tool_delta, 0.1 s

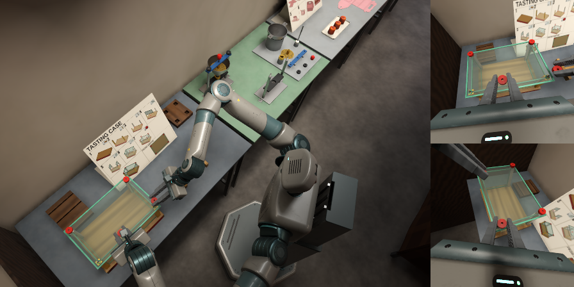R -182 1212 392, -62 74 -27, -39 0 92, 26. L -292 1184 252, -48 73 48, 70 -1 71, 26. Base. Camera 1437, 5 87 48, 100 -6 0

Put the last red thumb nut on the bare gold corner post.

R495490520504500497474 L494431504507499493475 B500500500
